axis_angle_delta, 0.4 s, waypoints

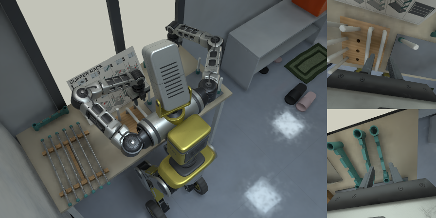R 513 -408 110, 0 1 -100, -6 -100 -1, 41. L 315 -9 180, 1 -1 -100, -3 -100 1, 38. Base. Camera -480 482 1573, 41 -34 -85, -64 -77 0

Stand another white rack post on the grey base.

right position: 0.0 0.0 0.0
left position: 2.9 8.5 -0.2; rotation: 0.48 0.67 0.57 0.7
base: 0.0 0.0 0.0
